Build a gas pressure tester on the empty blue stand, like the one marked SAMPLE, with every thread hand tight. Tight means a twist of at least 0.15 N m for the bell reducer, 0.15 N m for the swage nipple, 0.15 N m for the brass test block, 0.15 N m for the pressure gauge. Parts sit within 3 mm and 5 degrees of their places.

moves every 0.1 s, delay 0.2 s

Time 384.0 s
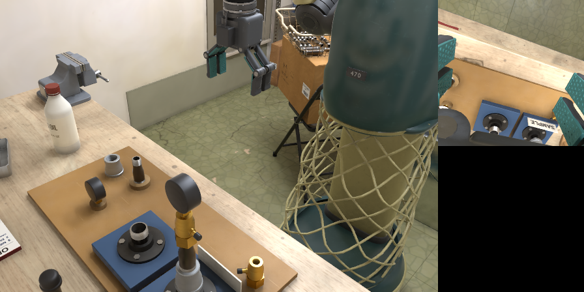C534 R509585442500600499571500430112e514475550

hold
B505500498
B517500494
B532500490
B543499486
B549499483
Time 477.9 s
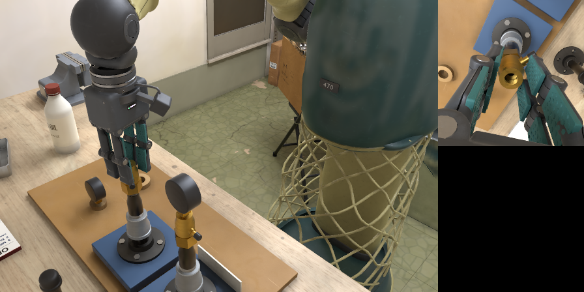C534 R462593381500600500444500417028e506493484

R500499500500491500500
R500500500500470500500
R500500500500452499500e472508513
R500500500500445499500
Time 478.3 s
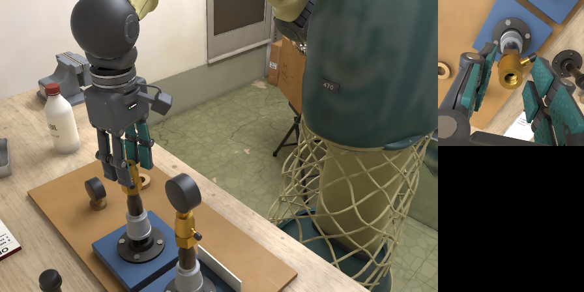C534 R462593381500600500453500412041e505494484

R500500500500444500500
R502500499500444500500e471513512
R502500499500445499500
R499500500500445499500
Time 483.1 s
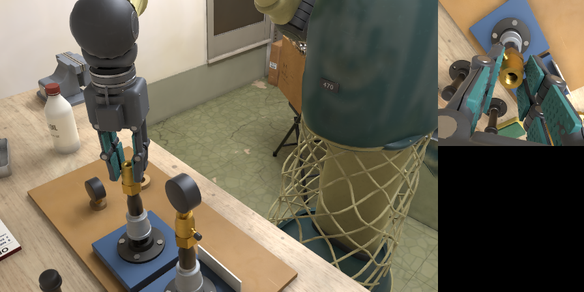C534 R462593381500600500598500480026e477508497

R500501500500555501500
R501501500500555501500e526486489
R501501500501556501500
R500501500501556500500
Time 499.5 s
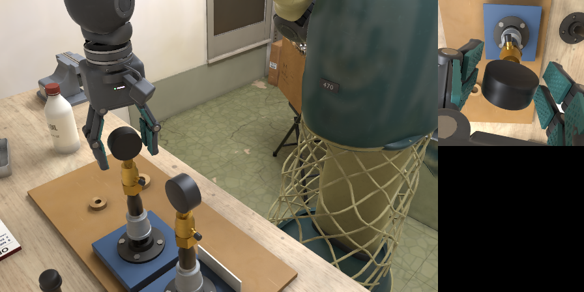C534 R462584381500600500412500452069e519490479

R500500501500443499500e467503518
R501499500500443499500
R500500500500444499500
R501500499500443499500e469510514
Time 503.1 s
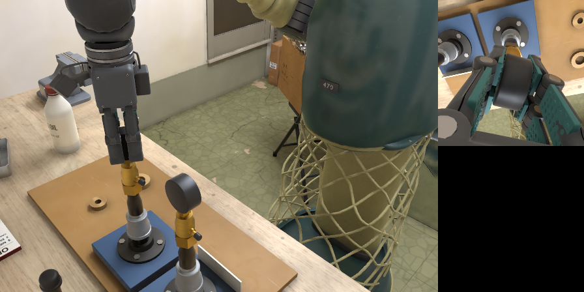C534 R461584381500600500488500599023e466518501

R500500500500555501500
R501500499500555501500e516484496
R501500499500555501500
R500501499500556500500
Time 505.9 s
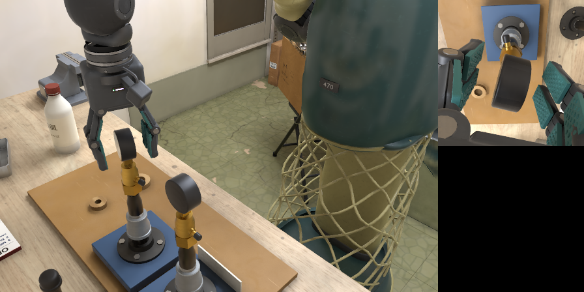C534 R462585380500600500409500459068e519490479

R501500500500469500500
R500500500500450499500e471502515
R499500500500444499500
R499500500500443499500e467506516
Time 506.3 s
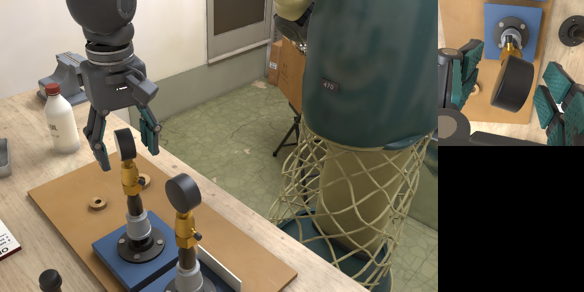C534 R462585380500600500419500441068e517490481

R501500500500443500500
R500499500500443500500e469509515
R500500500500443499500
R500500500500444499500
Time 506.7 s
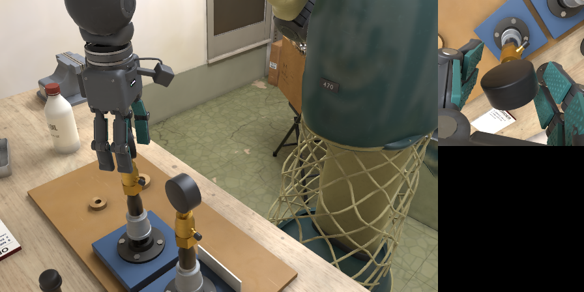C534 R462585380500600500491500400068e503492488

R501500500500444499500e472513512
R502499500500443500500
R500500500500443500500
R500500500500443499500e474518508
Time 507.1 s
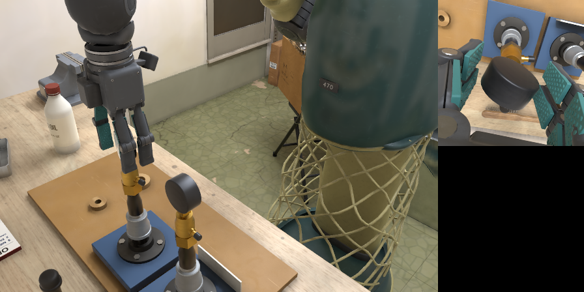C534 R462585381500600500569500428068e491497493

R500500500501443499500
R500500500500444500500
R501500500500444500500e478518506
R501500500500444499500
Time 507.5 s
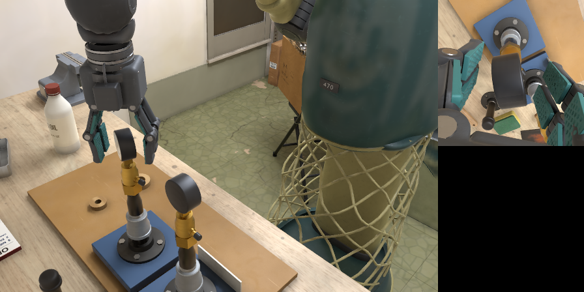C534 R461585381500600500600500506068e480504497

R499501500500445499500
R500500500500445500500e484517504
R502499500500445500500
R501500500500446499500
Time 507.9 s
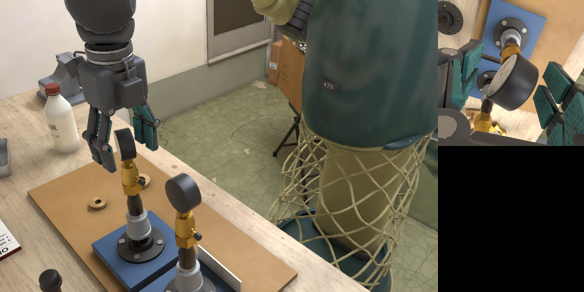C534 R461585381500600500570500571068e472511499

R500500500500447499500e487517501
R500500500500450500500
R500500500500468500500
hold
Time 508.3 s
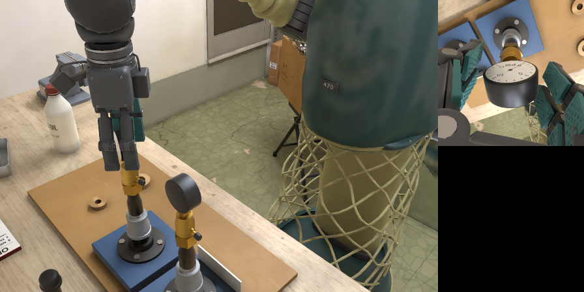C534 R461585381500600500486500599068e466519501

hold
hold
R500500500500500500460
R501500500500500500460
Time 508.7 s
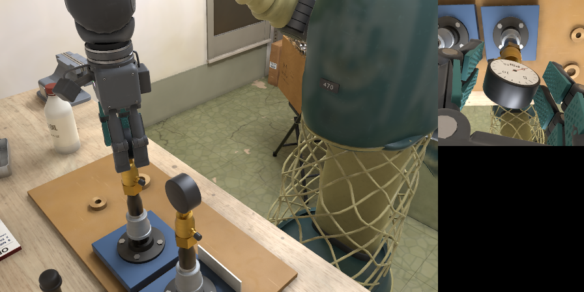C534 R461585381500600500459500591068e464521501

R501500500500500500460
R501500500500500500460
R500500500500504500490
R500500499500523500490e503496499
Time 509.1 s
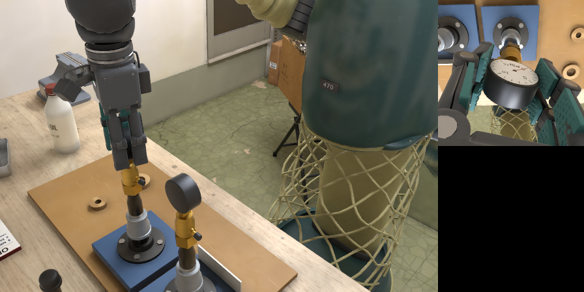C534 R461585381500600500459500591049e464521501

R501500499500543501490
R501500500500552501500e511485498
R501500500500554501500
R500500499500554500500
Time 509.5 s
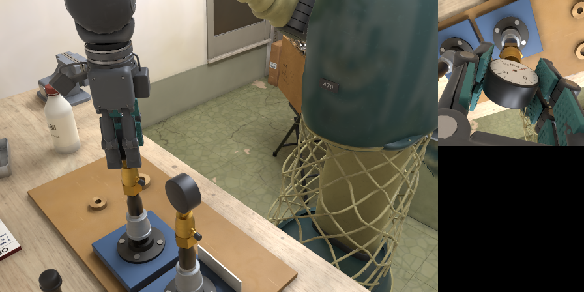C534 R461585381500600500501500600049e466518500

R500500499500554501500e515484496
R501500499500555501500
R500500500500556501500
R500501499500557501500e520483494
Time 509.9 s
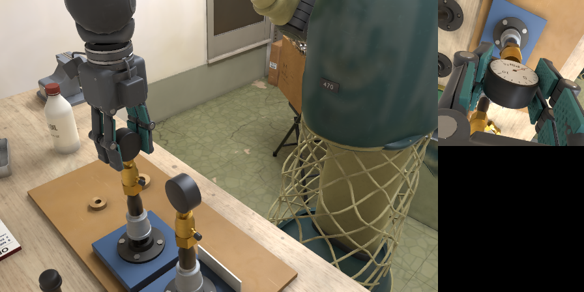C534 R462585381500600500573500568049e472511499

R501501499500557501500
R500501499500557501500
R500501499501557501500e524484491
R501501499501557501500
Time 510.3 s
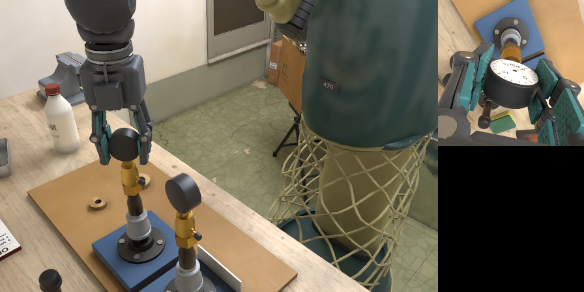C534 R462585381500600500599500489049e480504497

R500501499500557501500
R500501499500557501500e527487489
R500501499501557501500
R500501500501557501500
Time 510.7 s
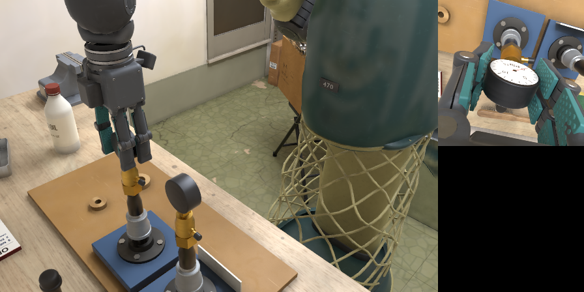C534 R462585381500600500557499418049e491497493

R500501499501557501500e530491486
R501501499501557501500
R500501500501557501500
R500501500501557501500
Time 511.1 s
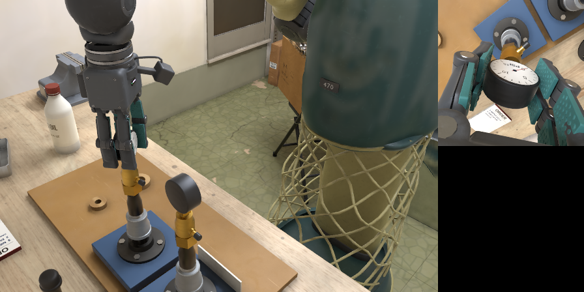C534 R462585381500600500475500403049e503492488

R500501499501556501500e530498483
R500501499501539501500
R500501500500517500500
hold
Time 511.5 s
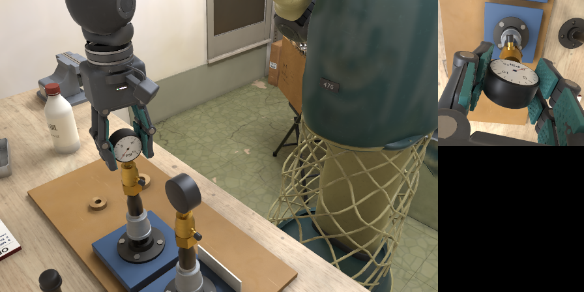C534 R462585381500600500412500453049e516490481

hold
R500501499500499500520
hold
hold
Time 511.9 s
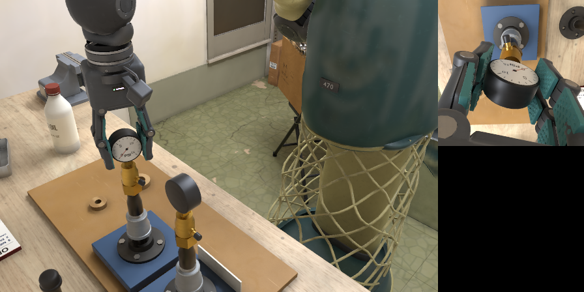C534 R462585381500600500408500460049e519490479

hold
R501499501500499500500
R501499501500483500500
R500500500500460500500
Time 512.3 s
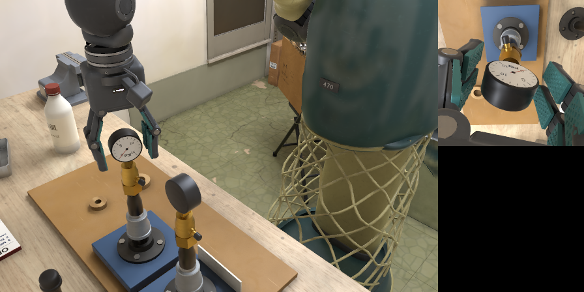C534 R462585380500600500409500459069e519490479

R499500500500447500500
R500500500500443499500e467506516
R501500500501443499500
R500500500500443500500e467509515
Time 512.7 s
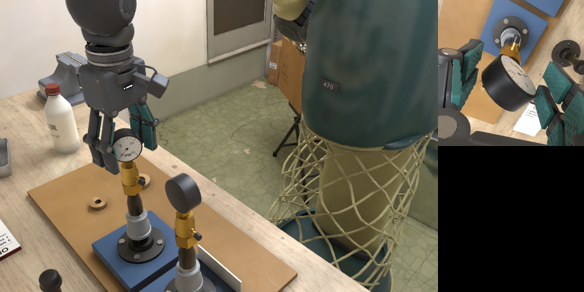C534 R462585380499600500448500415069e512490483

R500499500500443500500
R500500501500443499500
R501500500500443499500e471513512
R501500499500444499500
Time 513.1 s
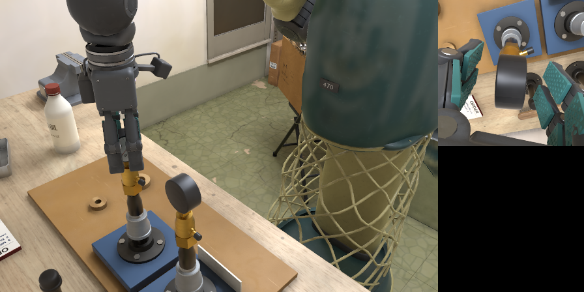C534 R462585381499600500531500405069e498494490

R500500500500444500500e473515510
R500500500500443500500
R500500500500443499500
R500500500501444499500e477518507
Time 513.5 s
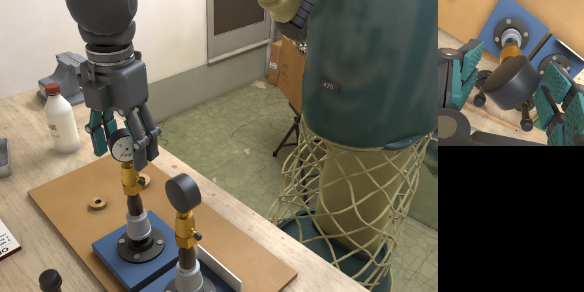C534 R462585381500600500587500451069e486500495

R500500500500443500500
R501500500500443500500
R501500501500444500500e481519504
R501500500500445499500
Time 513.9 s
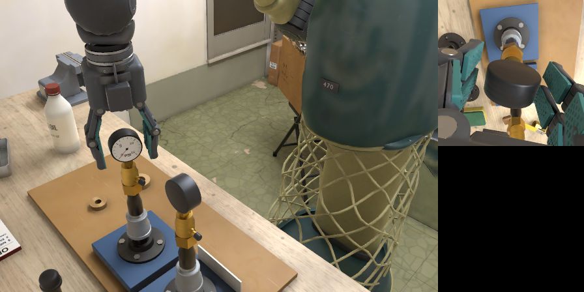C534 R461585381500600500590500544069e476507498

R499500500500446499500
R500500500500446500500e486517502
R501499500500446500500
R501500500500446500500e487517501
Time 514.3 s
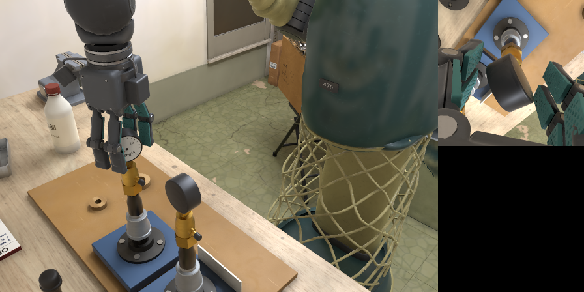C534 R461585381500600500528500596069e469514500

R500500500500457500500
R500501500500478500500
hold
hold
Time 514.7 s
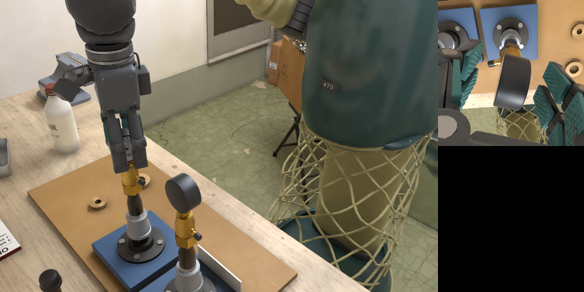C534 R461585381500600500461500592069e464521501

hold
R500500500500500500460
R500500500500500500460
R500500500500500500460
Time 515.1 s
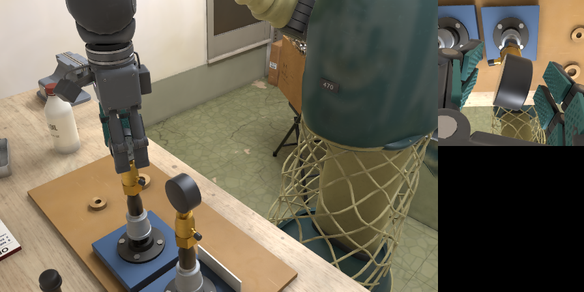C534 R461585381500600500459500591068e464521501

R500500500500500500460
R500500500500500500476
hold
R501500500500510500500
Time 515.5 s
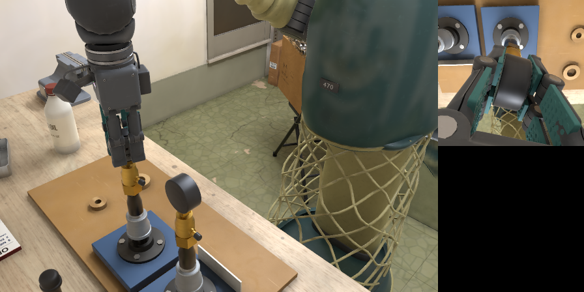C534 R461585381500600500459500591024e464521501

R501500500500531500500e506492498
R501500500500547500500
R501500500500554500500e512485497
R501500499500555500500
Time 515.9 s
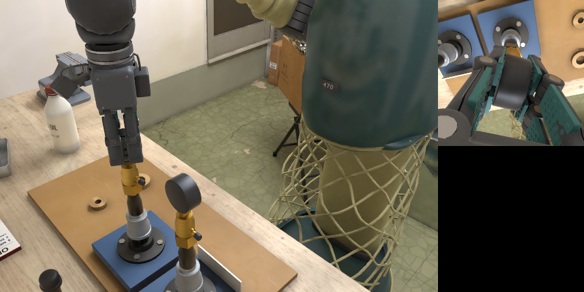C534 R461585381500600500488500599023e465520501

R501500499500555500500e514484496
R501500499500555500500
R501500499500556500500e517483496
R501500499500556501500
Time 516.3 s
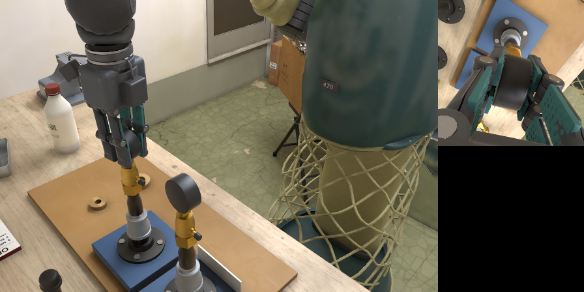C534 R461585381500600500565500576023e471513500

R501501499500556501500e519484494
R501501499500556501500
R500501499500555500500
R501501499500555501500e523485491
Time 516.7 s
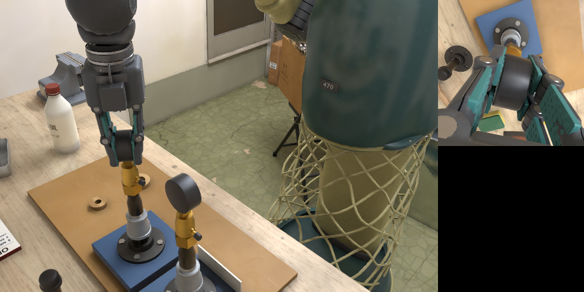C534 R462585381500600500600500502023e478505498

R501501499500556501500
R500501499500555501500
R500501499501555501500e526487488
R501501499501556501500
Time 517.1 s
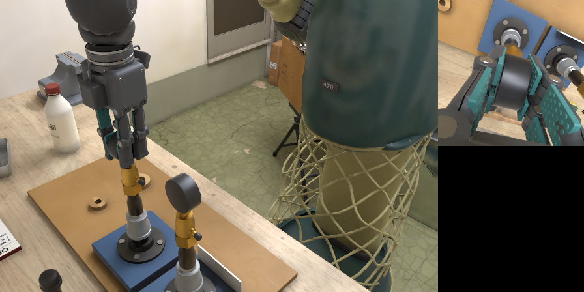C534 R462585381500600500569500428023e488499494

R500501500500556501500
R500501500500553501500
R500501499501549501500e526494487
R500501499501543501500
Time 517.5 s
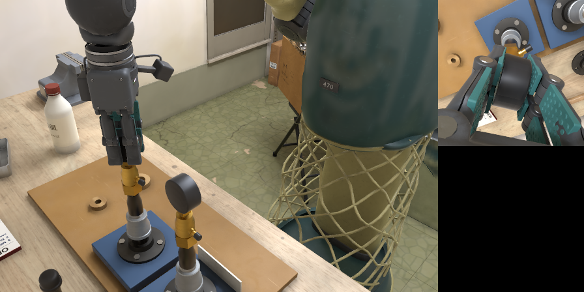C534 R462585381500600500493500400023e500493489

R500501500500534501500
R500501500500526501500
R500501500501520501500
R500501500501514500500
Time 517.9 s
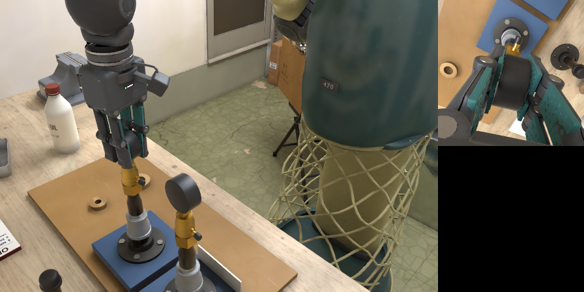C534 R462585381500600500439500421023e510491484

R500501500500507500500
hold
hold
R500501500500505500500
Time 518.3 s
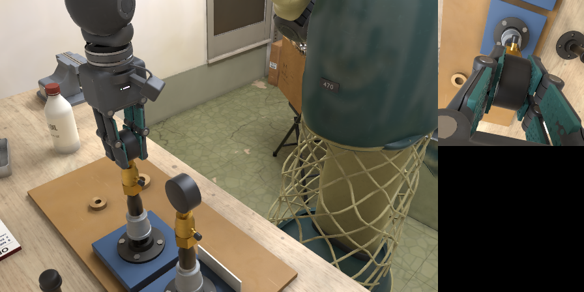C534 R462585381500600500427500432023e513490482

R500501500500509500500
R500501500500507501500
hold
R500501500
